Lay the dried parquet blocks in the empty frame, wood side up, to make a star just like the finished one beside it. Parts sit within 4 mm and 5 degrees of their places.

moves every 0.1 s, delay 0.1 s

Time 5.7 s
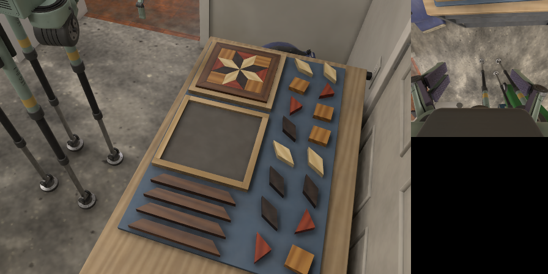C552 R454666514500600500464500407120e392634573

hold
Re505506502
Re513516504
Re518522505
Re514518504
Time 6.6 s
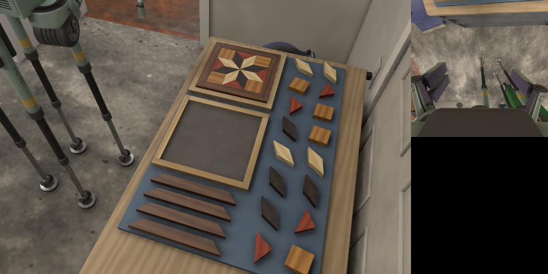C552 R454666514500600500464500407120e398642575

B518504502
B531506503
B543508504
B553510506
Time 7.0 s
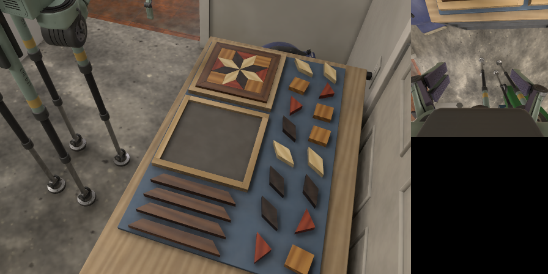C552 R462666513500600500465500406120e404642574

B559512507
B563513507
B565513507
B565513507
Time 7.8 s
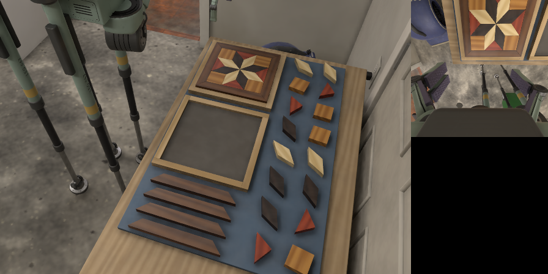C552 R513666510500600500468500405120e452642569

B526505503
B513503502
hold
hold
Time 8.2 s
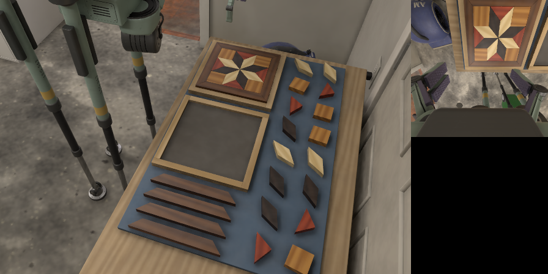C552 R523666510500600500469500405120e464641568

hold
hold
hold
hold
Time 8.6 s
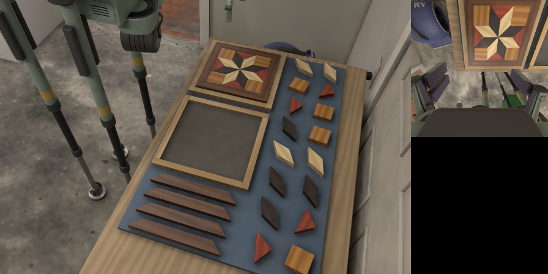C552 R522666510500600500469500405120e463642568

R499500497500500500460e497495499
R498500493500500500460e496490497
R496500482500500500460e501487495
R493500470500500500460e508485492
R490500456500500500460e520485489
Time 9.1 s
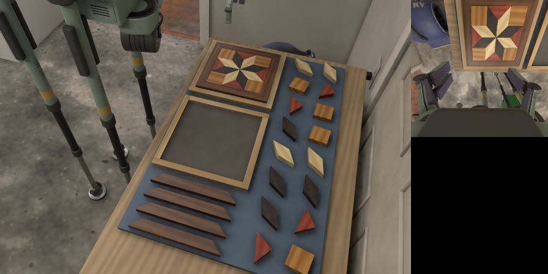C552 R521666506500600500469500405107e463638567

R488500445500500500460e538491485
R486500438500500500460e552496481
R485500434499500500460e560497473
R485500432499500500466e562494464
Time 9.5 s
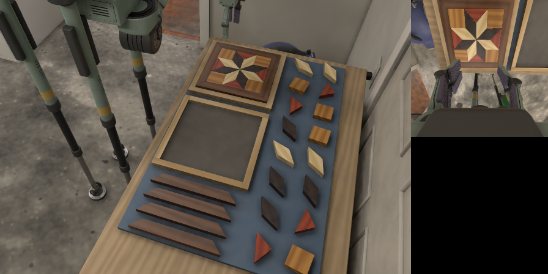C552 R517666485500600501469501405071e477633561

R485500433e554487457
R485500434e552487450
R485500432e554493443
R485504433e554501437
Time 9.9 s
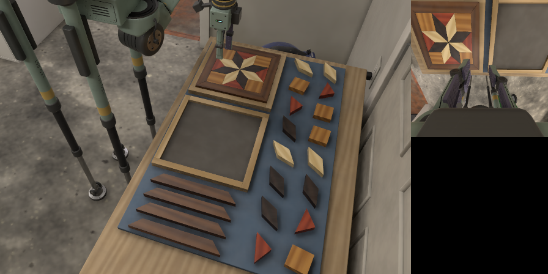C552 R510666457500600501469501405036e501628543

R485509432e550506430
R485515432e541507428
R485521431e536513425
R486526433e526512428
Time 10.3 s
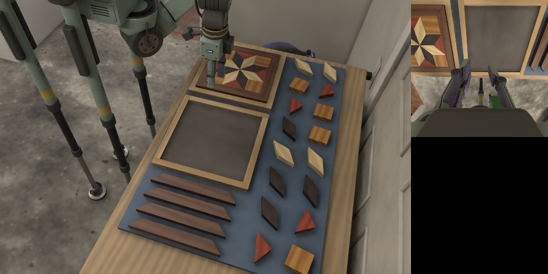C552 R504670429500600501469501405037e521629515

R486531432e522520425
R485534431e514520426
R485534433
R486533436
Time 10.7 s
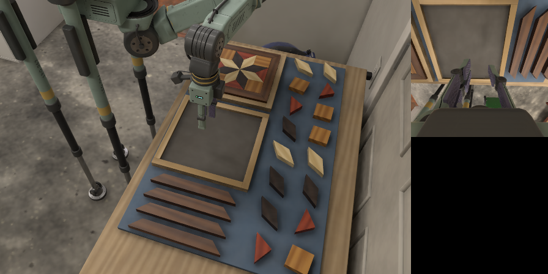C552 R498682401500600501469501405037e530636483

R487532440
R490531450e493512454
R493528463e493511466
R497524477e497511480
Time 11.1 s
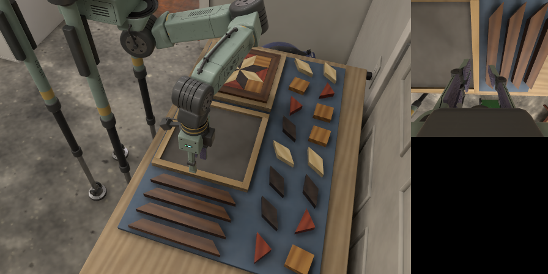C552 R492695377500600501469501405037e528641459

R499520488e500510490
R501515495
R500510499
R500505500
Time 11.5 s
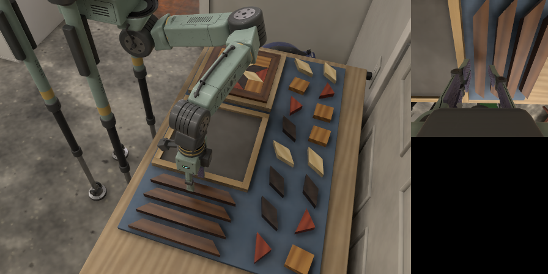C552 R491704370500600500469500405037e527645452

R501503500
hold
hold
hold
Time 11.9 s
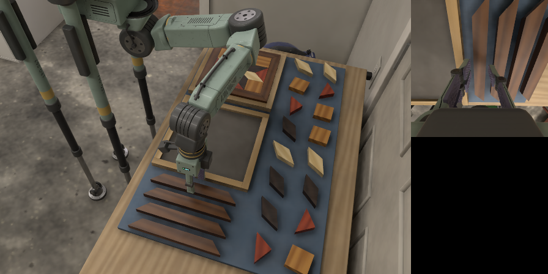C552 R491705370500600500469500405037e528645452

R499504500
R498508500
R498511500
R500510500
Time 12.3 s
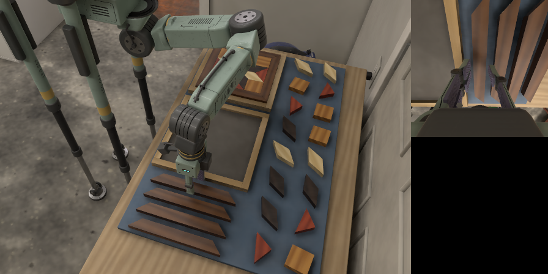C552 R491707370500600500469500405037e528646452

R500509500
R500506500
hold
hold
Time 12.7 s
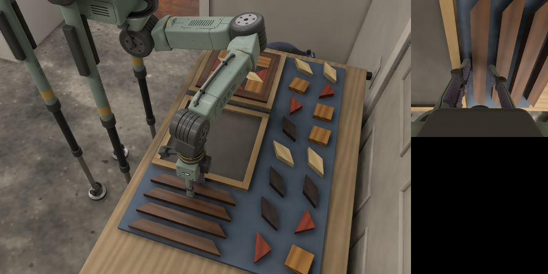C552 R490710370500600500469500405037e528648452

R500500500500500500488
hold
hold
hold
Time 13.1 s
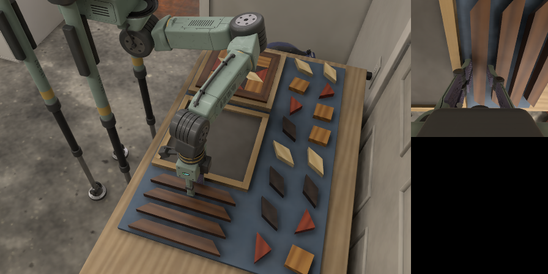C552 R490711370500600500469500405029e528648452

hold
hold
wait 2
R500494500
R500487500
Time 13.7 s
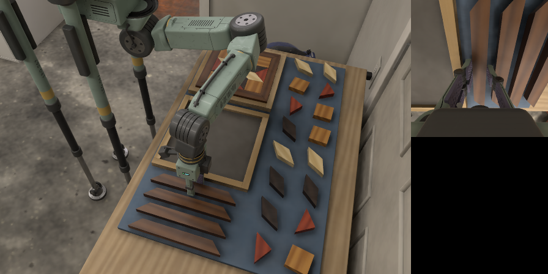C552 R490711370500600500469500405029e528648452

R500479500e496488500
R500475501e496486502
R502479505e499489507
R504485511e502493511
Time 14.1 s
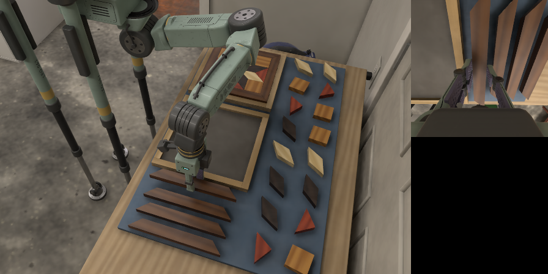C552 R490703370500600500469500405029e527644453

R507494521e506496521
R509500529e509499529
R510504533e509500532
R510504530
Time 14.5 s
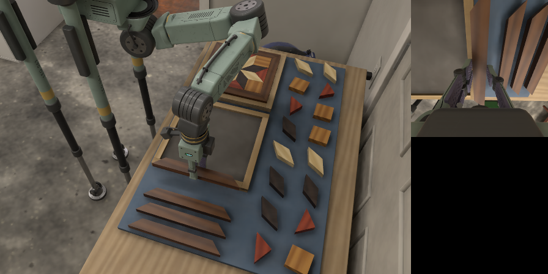C552 R493700378500600499469500405029e529642461

R507505521
R503505512
R501504504
R500503501
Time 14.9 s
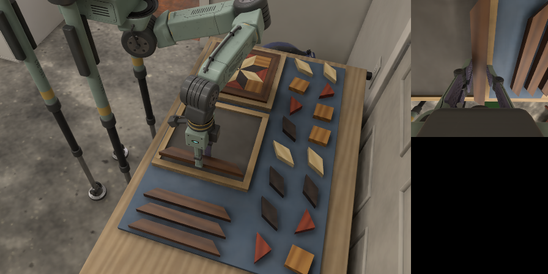C552 R496701387500600500469500405029e532643470

R500502500
hold
hold
hold
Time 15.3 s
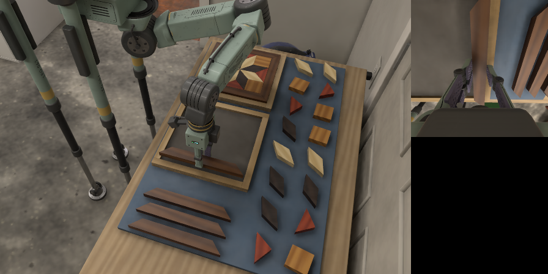C552 R496703387500600500469500405029e532644470

R500501500
R500503500
R500504500
R501504500
R501505500
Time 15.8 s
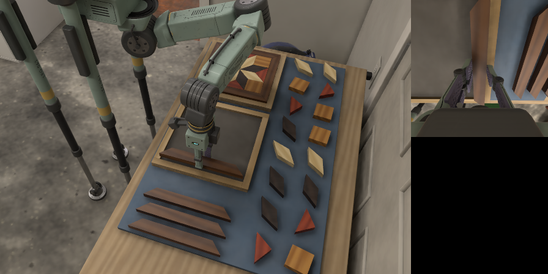C552 R496704387500600500469500405029e532644470

R500505500
R500505500
R500505500
R500505500
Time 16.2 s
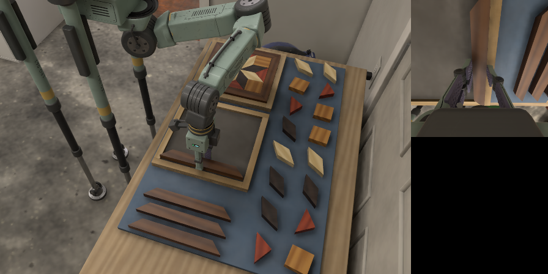C552 R496706387500600500469500405029e533645470

R499505499
R499505499
R500504499
R500502499500500500510
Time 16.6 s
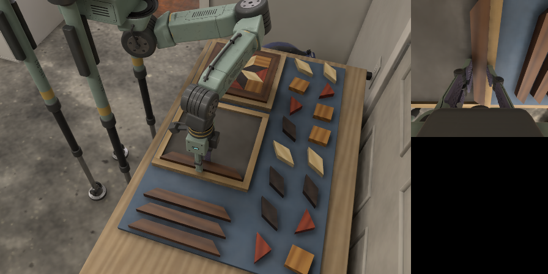C552 R496708387500600500469500405029e533647470

R500501499500500500504
hold
R500500500
hold
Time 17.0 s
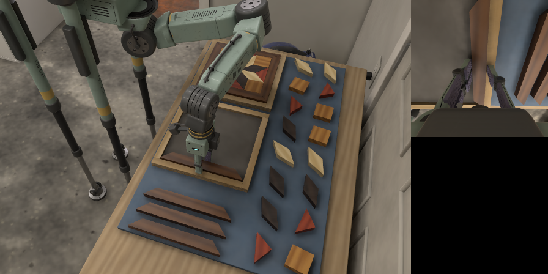C552 R496709387500600500469500405033e533647469

hold
R500494500
R500488500500500500503
R499483497
R498482492e495489493
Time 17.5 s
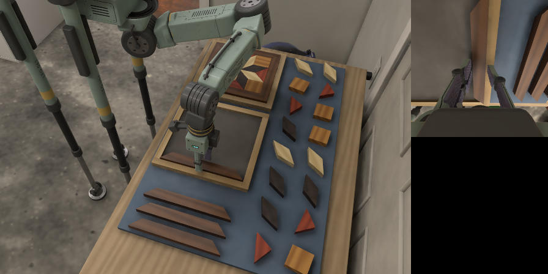C552 R496705387500600500469500405036e533646469

R494486481e493490482
R490492470e491495469
R486499458e487499457
R485503453
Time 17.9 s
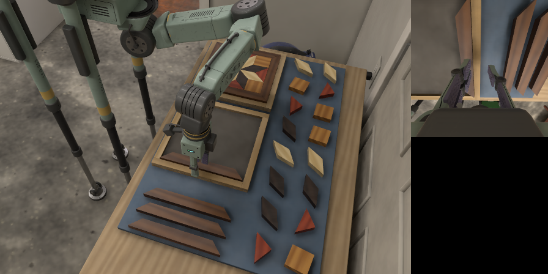C552 R493700377500600500469500405036e530643462

R485505455
R487507463
R492507478
R496507488
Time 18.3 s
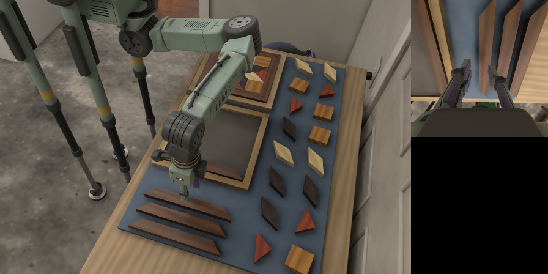C552 R487703360500600501469501405036e524645444

R500506496
R500505499
hold
R500501500
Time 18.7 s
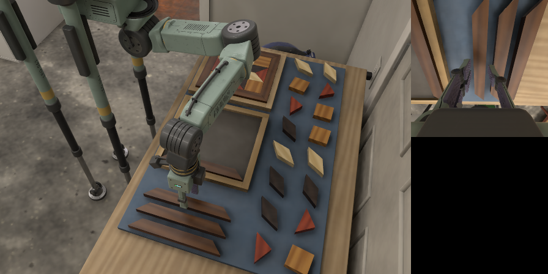C552 R487705359500600500469500405036e523647441

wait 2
R500504500
R500509500e500500500
R501511500
R501510500
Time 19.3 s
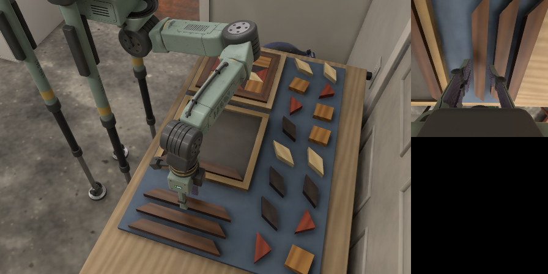C552 R487707358500600500469500405036e523647441

R500508500
R500506500
R500503500
hold
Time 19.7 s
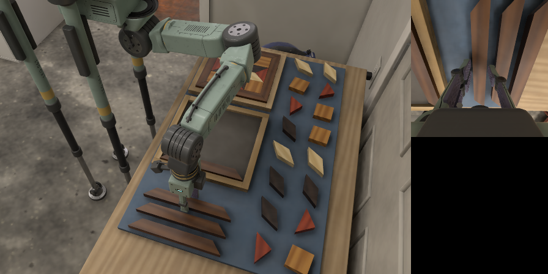C552 R487710358500600500469500405036e523648441

hold
R500500500500500500489
hold
hold
hold
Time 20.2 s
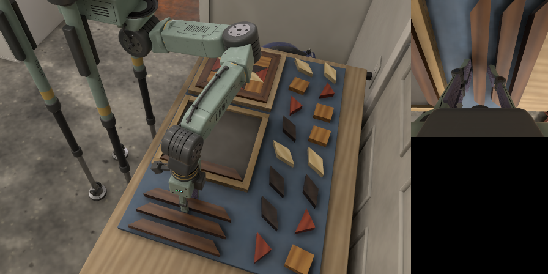C552 R487710358500600500469500405032e523649441

hold
hold
hold
hold
R500494500
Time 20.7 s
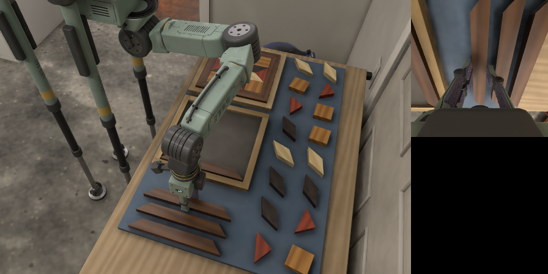C552 R487710358500600500469500405029e523649441

R500487500
R500479500
R499476501
R499478504500503500500
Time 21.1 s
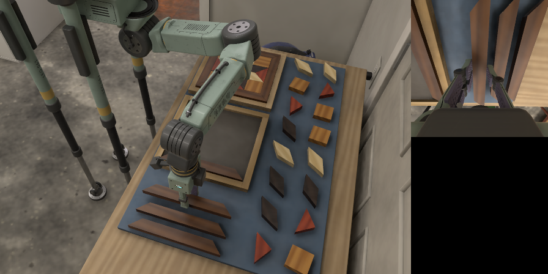C552 R487704358500600500469500405029e523647441

R499485509500507500500
R498493520500514500500e506495515
R496497531500522500500e511497523
R495499543501530500500e515502531
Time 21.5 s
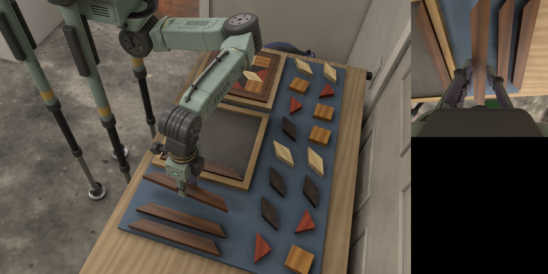C552 R486699364500600499455500410029e524644445

R494500551501536500500e518508537
R493501555501539501500e517510540
R493500558501541501500e515511541
R492500559501542500500e514514542
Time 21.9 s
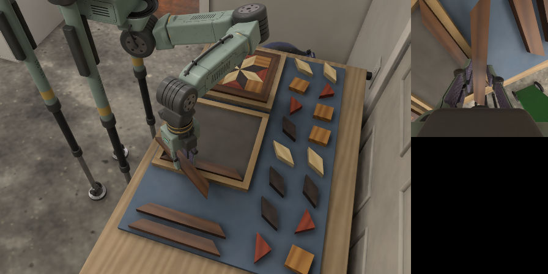C552 R483699386500600499416500445029e530646460

R492500558501541500500e511517539
R493501557502541500500e510519539
R494502553502538500500e506511540
R494504543501531500500e501500536
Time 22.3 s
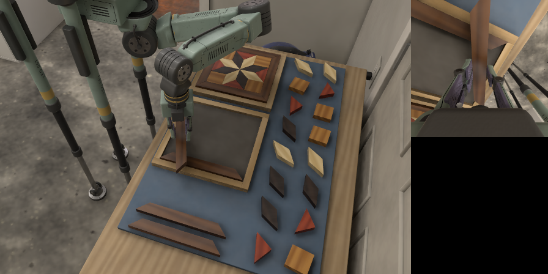C552 R480699410500600499400500501029e535653478

R495505533501523500500e501503528
R497505520501514501500e500506515
R499505510501507501500
R500504503
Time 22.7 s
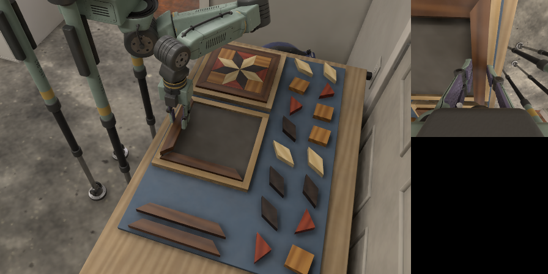C552 R479701422500600500405500530029e536654490

R500503501
R500502500
hold
hold
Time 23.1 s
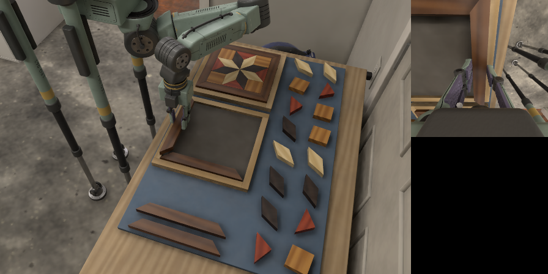C552 R479703422500600500405500530029e536655490

hold
R500501500500501500500
R500503500
R500504500
R500505500
R500505499
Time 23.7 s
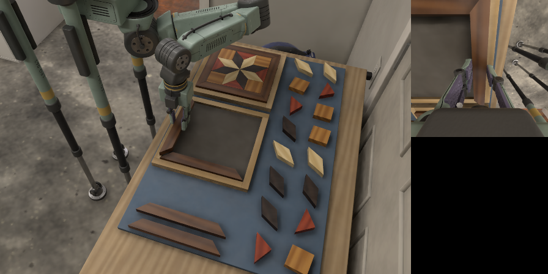C552 R479704422500600500405500531029e536656490

R501505499
R501505499
R500505500
R499505500
